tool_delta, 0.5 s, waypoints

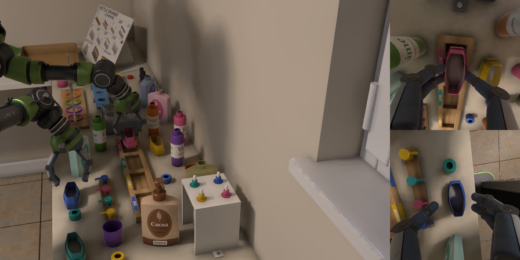R -358 733 1133, 3 98 -21, -98 -1 -21, 62, tips 0 -40 146, 12 39 146, -12 39 146. L -228 741 1436, -1 100 0, 96 1 27, 32, tips 0 25 145, 12 -25 146, -12 -25 146. Base. Camera 812, 0 45 89, 100 0 0

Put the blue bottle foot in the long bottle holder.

R491503530500500499482t500514498i500490499m500490499 L500499515502501500485t500491497i500508498m500507498 B500500500
